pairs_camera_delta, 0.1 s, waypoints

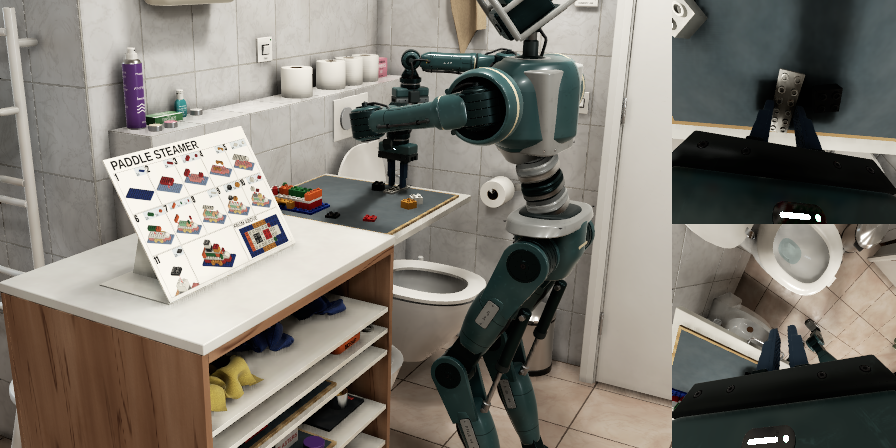R 238 -323 2595, 0 95 30, 96 -8 26, 12. L 182 -123 2379, 0 95 30, -78 -19 60, 29. Base. Camera 1506, 0 -95 -30

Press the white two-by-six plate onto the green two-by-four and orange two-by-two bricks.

R: position x=+0 y=+0 z=+0 | L: position x=+1 y=+4 z=+1 rotation rx=+0.0 ry=-0.2 rz=-0.1 | base forward=+0 left=+0 turn_left=+0.0
